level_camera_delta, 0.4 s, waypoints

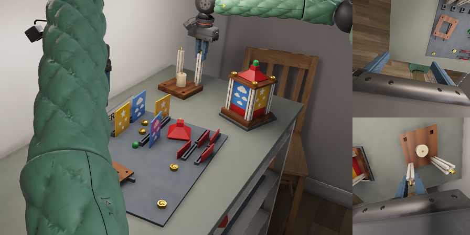R 143 560 1521, 0 100 0, -79 0 61, 18. L -144 369 664, 0 100 0, 52 0 85, 110. Base. Camera 709, 4 48 87, 100 -8 0

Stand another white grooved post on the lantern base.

R500524498500500500482 L500500498 B500500500
